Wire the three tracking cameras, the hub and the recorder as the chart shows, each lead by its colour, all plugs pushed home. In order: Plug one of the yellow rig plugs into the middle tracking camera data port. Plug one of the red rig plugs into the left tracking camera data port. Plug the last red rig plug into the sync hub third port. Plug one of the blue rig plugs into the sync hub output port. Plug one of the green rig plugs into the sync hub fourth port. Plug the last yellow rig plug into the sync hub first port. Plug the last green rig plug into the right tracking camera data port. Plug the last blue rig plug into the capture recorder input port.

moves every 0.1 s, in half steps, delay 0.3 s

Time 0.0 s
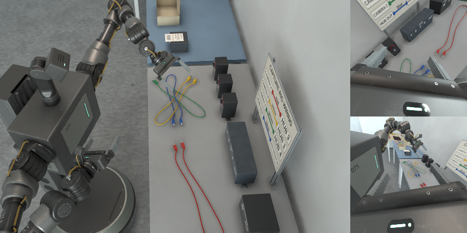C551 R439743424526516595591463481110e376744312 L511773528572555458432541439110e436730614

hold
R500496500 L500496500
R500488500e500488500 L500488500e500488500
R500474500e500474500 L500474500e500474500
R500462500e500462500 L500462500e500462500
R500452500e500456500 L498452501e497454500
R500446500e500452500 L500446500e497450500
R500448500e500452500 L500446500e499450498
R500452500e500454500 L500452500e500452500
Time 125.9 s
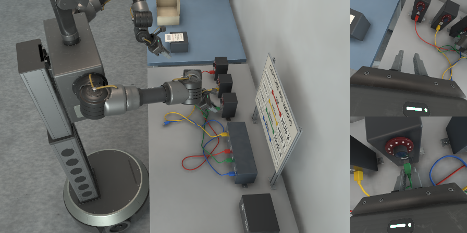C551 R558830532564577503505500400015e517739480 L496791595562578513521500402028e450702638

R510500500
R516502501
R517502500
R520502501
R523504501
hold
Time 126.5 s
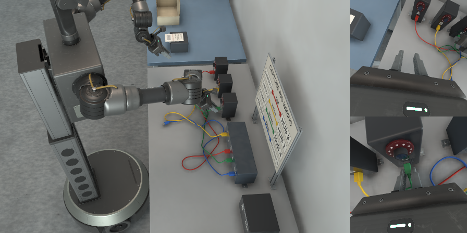C551 R559830532564577503505500400015e517739480 L496791595562578513521500402028e450702638

R512502499
R507502500
R502500499
R497498500
R494498499
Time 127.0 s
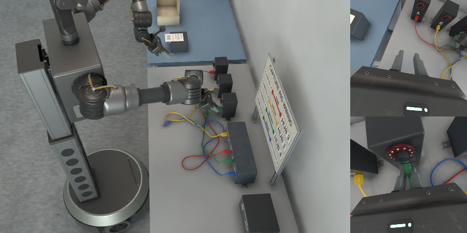C551 R561830532564577503506500400015e517739480 L496791595562578513521500402028e450702638

hold
hold
R494498499500500500510
hold
hold
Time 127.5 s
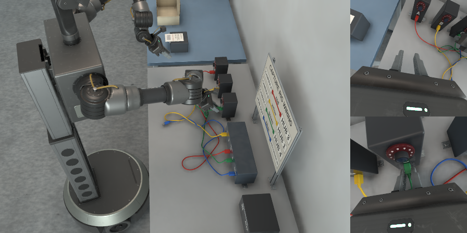C551 R561830532564577503506500400015e518739480 L497792596562578513521500402028e450702638

hold
R497496500
R492488499
R482476498
R466456490500496500500
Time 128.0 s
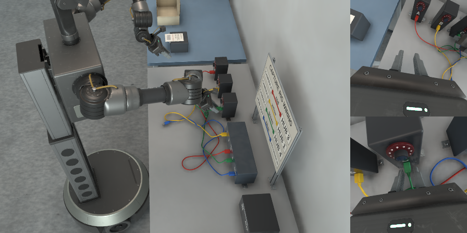C551 R560830532564577503506500400025e518739479 L496791595562578513521500402028e450702638

R453438474500492500500
R448428453500486500500e525442448
R450428440500480500500
R452432428498474501500
R452434424500472503500
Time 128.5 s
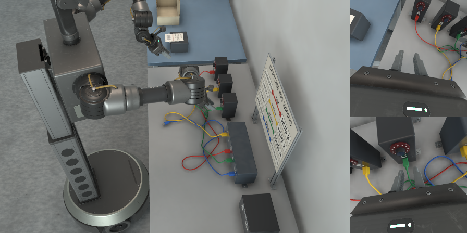C551 R552820529564577506509500400025e520734476 L496792596562578513521500402028e450702638

R451434422500472503500
R449432421500472503500
R453436426498474501500
R457442432500476500500
R468456447500482500500
